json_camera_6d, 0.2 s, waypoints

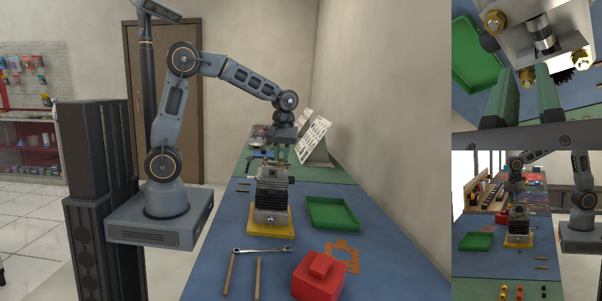R 191 20 847, 0 97 23, -92 -10 38, 20. Base. Camera 456, 1 -97 -25
{"arm": {"position": [0.191, 0.020, 0.847], "rotation": [-0.390, 0.215, -0.895, -0.921, -0.095, 0.378], "gripper": 0.020}, "base": [0.000, 0.000, 0.000]}

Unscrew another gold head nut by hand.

{"arm": {"position": [0.190, 0.019, 0.847], "rotation": [-0.569, 0.189, -0.800, -0.822, -0.140, 0.552], "gripper": 0.000}, "base": [0.000, 0.000, 0.000]}
